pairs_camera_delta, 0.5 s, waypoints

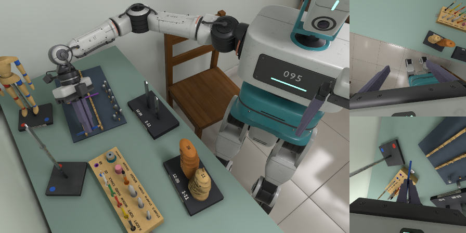R -297 41 916, 24 90 35, 42 -43 80, 6. L 330 56 543, 0 60 80, -86 -41 31, 128. Base. Camera 884, 0 -60 -80

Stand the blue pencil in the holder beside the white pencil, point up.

R: position x=+26 y=+50 z=-54 rotation rx=-12.8 ry=+31.0 rz=-1.1 grip=-6 | base forward=+0 left=+0 turn_left=+0.0
